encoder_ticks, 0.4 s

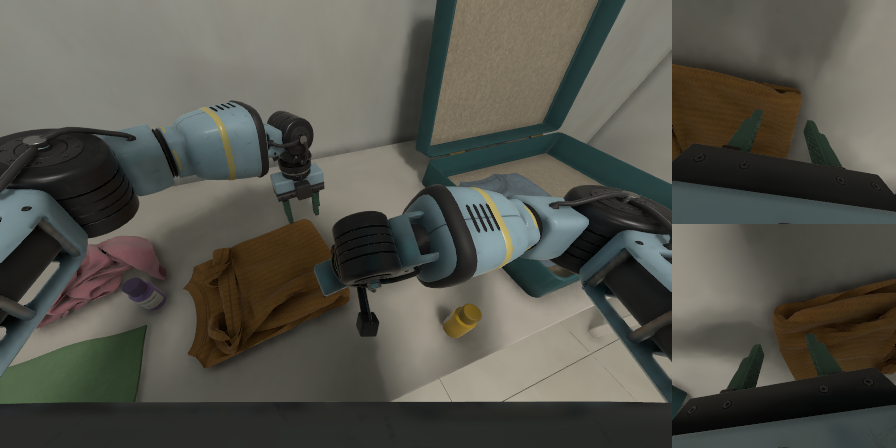R joints 107 21 -89 123 -118 91 77, 410 -15 88, 31 10 -95, -41 91 -4, 59. L joints 120 13 -103 63 -77 82 -106, 597 84 84, -9 -2 -100, 43 -90 -2, 59. Torso joints 400. Base. Head 0 49. Camera 194 0 502, 66 0 -75, 0 -100 0
3266,2283,1033,3449,703,3083,2923,59,3413,2197,873,2767,1173,2985,838,59,400,0,0,2048,2047,2602

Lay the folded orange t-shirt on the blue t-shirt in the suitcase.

3243,2292,1027,3440,680,3057,2923,59,3399,2177,864,2742,1168,2991,834,59,400,0,0,2048,2047,2603
